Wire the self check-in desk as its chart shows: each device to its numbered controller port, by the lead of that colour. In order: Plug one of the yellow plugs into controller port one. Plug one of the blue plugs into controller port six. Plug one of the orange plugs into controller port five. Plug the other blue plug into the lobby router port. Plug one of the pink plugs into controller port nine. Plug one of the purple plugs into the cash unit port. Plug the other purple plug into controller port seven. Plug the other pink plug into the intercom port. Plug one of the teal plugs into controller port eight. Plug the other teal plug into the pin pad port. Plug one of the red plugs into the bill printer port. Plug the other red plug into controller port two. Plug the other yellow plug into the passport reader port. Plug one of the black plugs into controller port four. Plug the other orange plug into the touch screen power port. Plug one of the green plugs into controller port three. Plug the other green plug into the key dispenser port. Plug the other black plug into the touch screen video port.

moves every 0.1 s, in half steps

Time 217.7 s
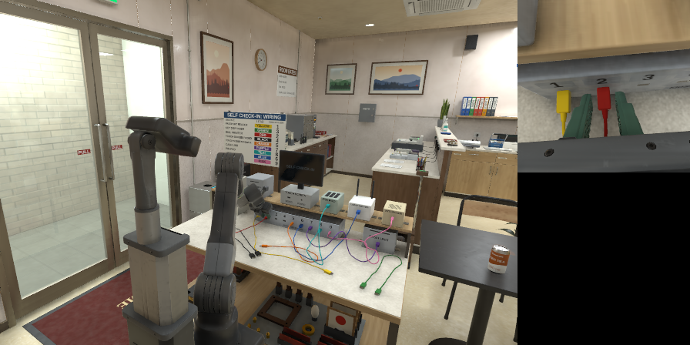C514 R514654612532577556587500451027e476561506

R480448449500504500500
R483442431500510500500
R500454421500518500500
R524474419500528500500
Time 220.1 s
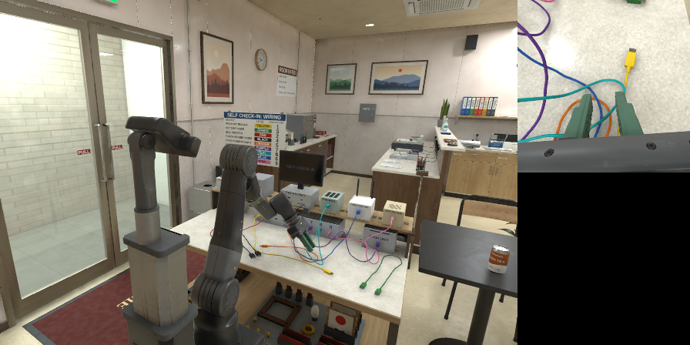C514 R563651518557577470453500412027e487549479

R539508428499538498500
R538508431500536500500
R531504442500530500500
R521502457500522500500
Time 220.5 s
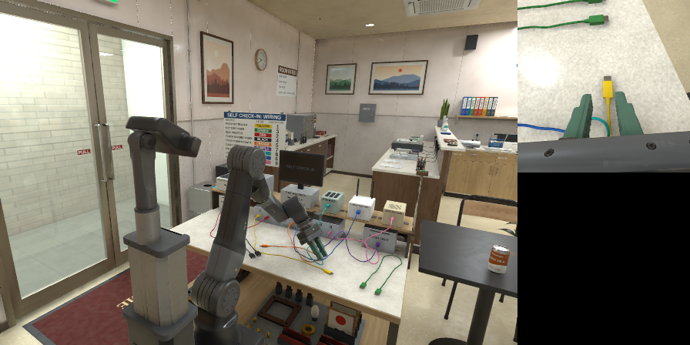C514 R570653505548577457433500426027e493550479

R513502474499514498500
hold
hold
hold
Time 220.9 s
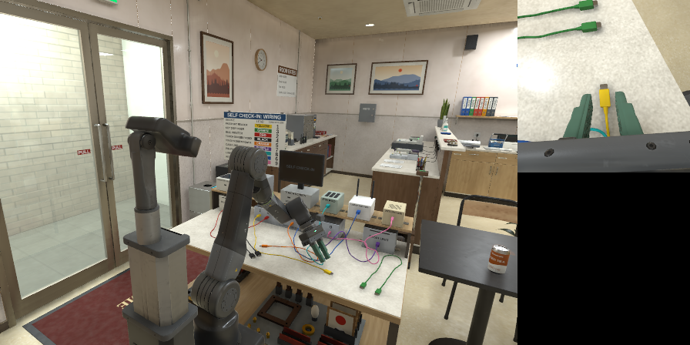C514 R572653503546576455430500428027e495551480

R499498498
R503508494
R509522488
R512534488501498502500
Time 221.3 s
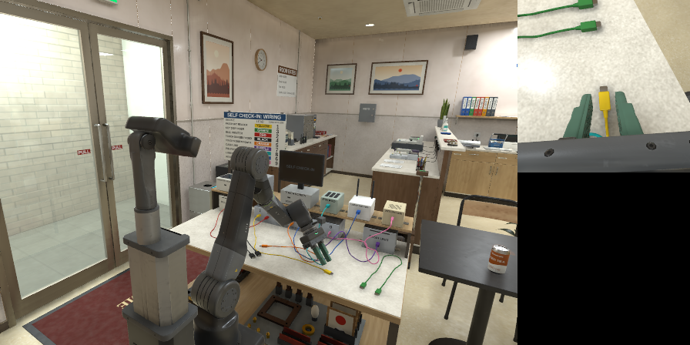C514 R573657501546577455430500428027e496551480

R510536489
R507534491
R501530495
R499522498
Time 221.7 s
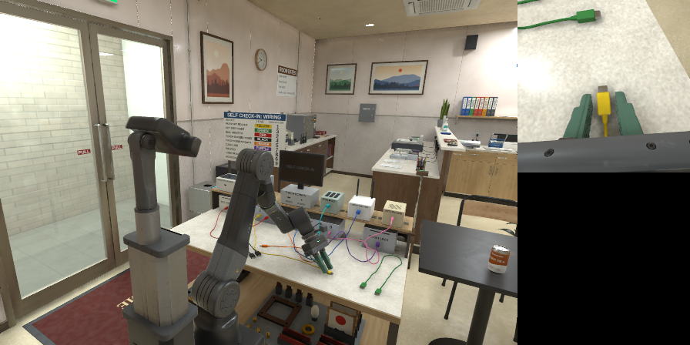C514 R574664500546577456431500428027e500553483

hold
hold
R497498499500500500473
hold
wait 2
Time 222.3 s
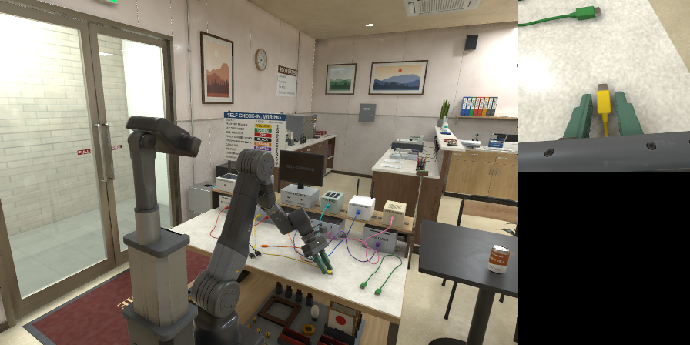C514 R574664500546577456431500428018e500554484

hold
hold
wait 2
R499466498
R496430500499496498500
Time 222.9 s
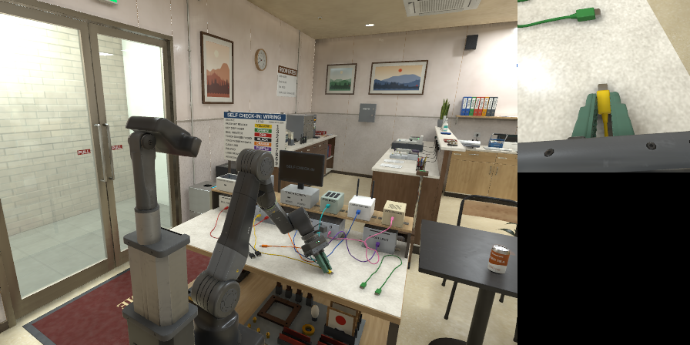C514 R574662500546577456431500428014e499553483

R483410507499488498500
R472410516500480500500
R460422523500472500500
R452440528499464498500
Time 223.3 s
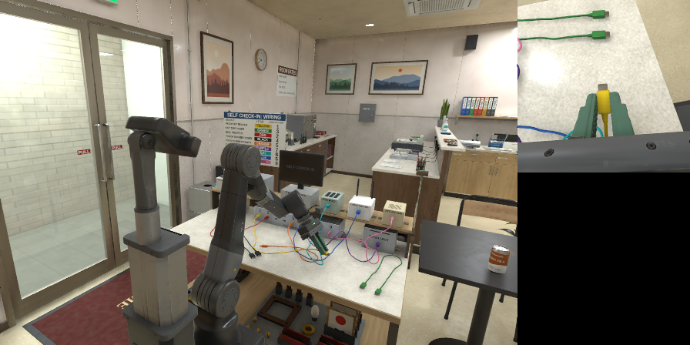C514 R569644503552577463442500419014e487547471

R448452530499462498500
R450454529499462498500
R448454530500462500500
R449456532500462500500
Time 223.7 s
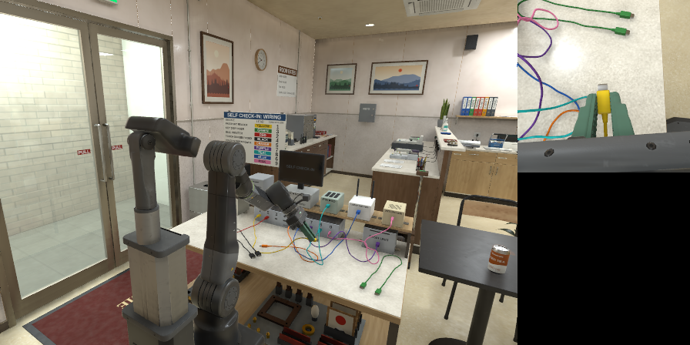C514 R558633510562575479468500405014e477544458

R447456531500462500500
R447456531500462500500
R447454531500462500500
R448454533500462500500
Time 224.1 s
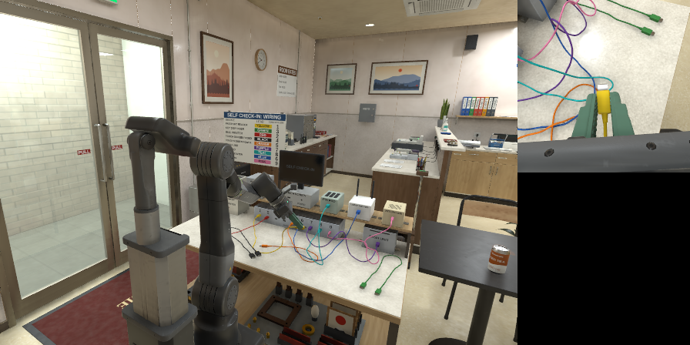C514 R546623517566575497496500400014e470543445

R448454533502460499500
R448456533502460499500
R447456531499462498500
R445456532499462498500
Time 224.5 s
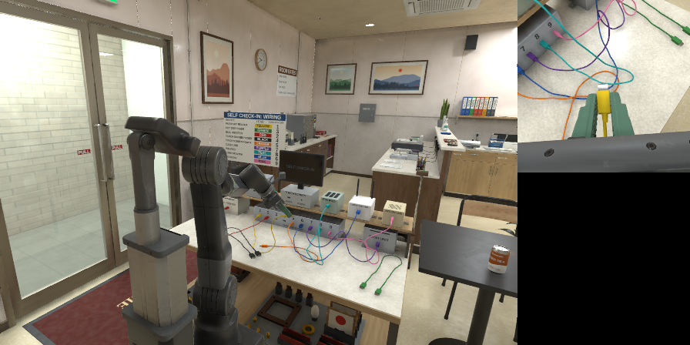C514 R534614524565574517525500403014e468544432

R445456532502462499500
R445456532503462501500
R443456533500462500500
R441456537500460500500
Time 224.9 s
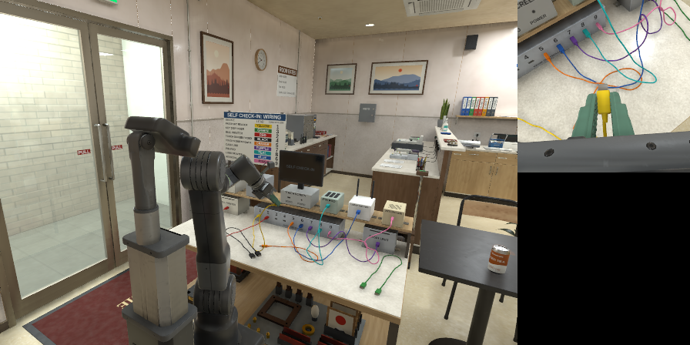C514 R522604531558573535552500414014e469545423

R433460548500460500500
R426468560500464500500
R423482573501468502500
R423494582501474502500
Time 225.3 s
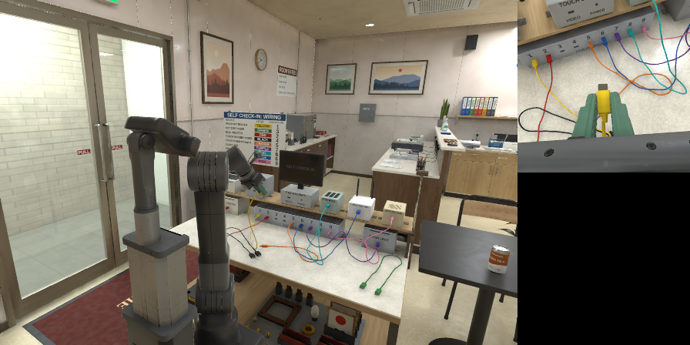C514 R506597544547573549573499431014e473545425

R428506586501482502500
R432518589500488500500
R434524590498492501500
R437528590499494503500
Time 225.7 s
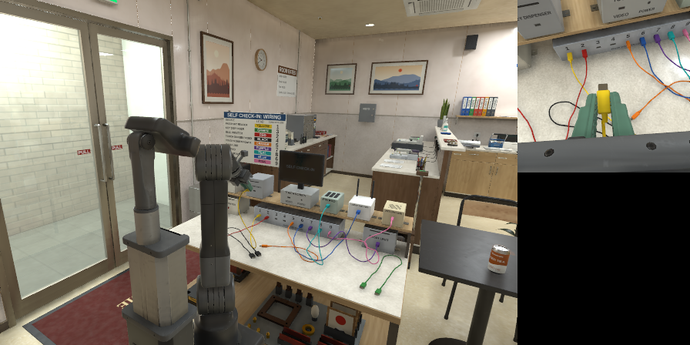C514 R491600563542574553579499439014e472543441

R439528589499494503500
R439528589501494502500
R439528589501494502500
R438528588498494501500
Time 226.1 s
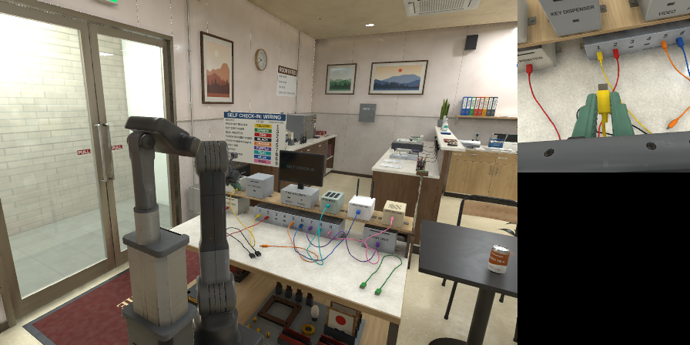C514 R477606582538574555582500443014e467544462

R438526588498496501500
R438526588501496502500
R438526588501494502500
R438526588498494501500
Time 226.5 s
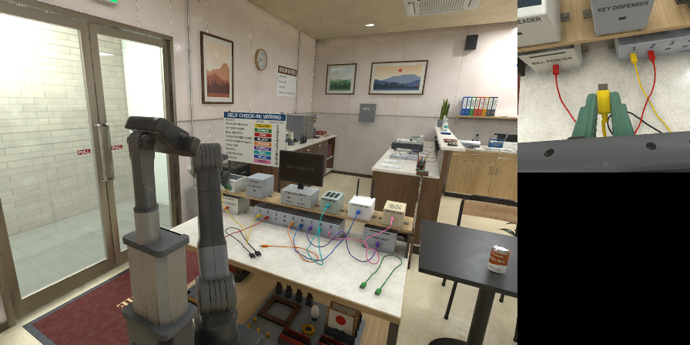C514 R464612602536575555584500445014e459549482

R440526587498494501500
R440526587501494502500
R440524587501494502500
R446524585
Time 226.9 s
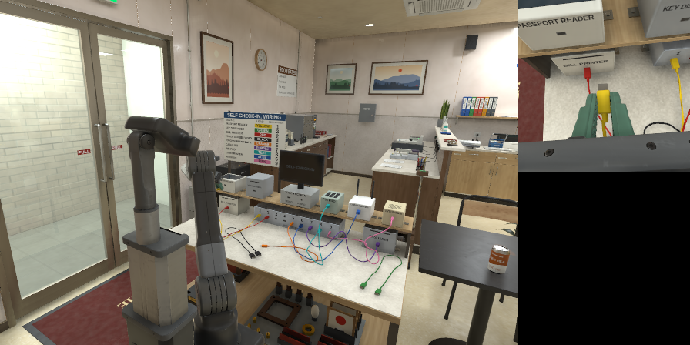C514 R450618621533576555586500449014e450560500

R465520583500496500500
R488514579
R508508565501498502500
R519504549
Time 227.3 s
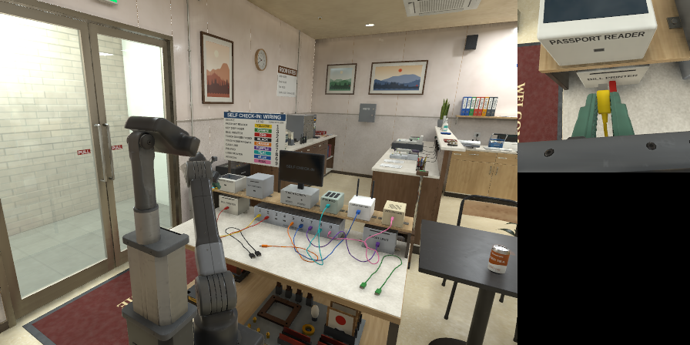C514 R446622638532577555587500450014e446572516

R517498525
R506498506
hold
hold
